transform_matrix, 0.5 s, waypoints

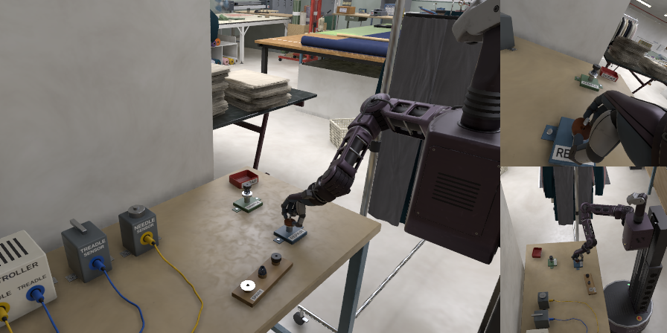R 455 -50 41, 11 30 -95, 94 -35 0, 17, tips 14 17 91, 14 58 92, 5 37 63, -8 34 55, -18 33 50. Base. Camera -49 740 667, 57 -69 -44, -76 -64 2
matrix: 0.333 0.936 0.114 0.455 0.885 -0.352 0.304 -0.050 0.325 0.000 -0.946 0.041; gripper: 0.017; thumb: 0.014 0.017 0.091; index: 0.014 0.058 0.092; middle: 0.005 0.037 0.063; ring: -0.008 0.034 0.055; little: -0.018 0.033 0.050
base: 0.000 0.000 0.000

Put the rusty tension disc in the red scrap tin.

matrix: 0.333 0.936 0.114 0.454 0.885 -0.352 0.304 -0.051 0.325 -0.001 -0.946 0.057; gripper: 0.002; thumb: 0.014 0.023 0.089; index: 0.015 0.051 0.089; middle: 0.005 0.037 0.057; ring: -0.008 0.034 0.051; little: -0.017 0.033 0.046
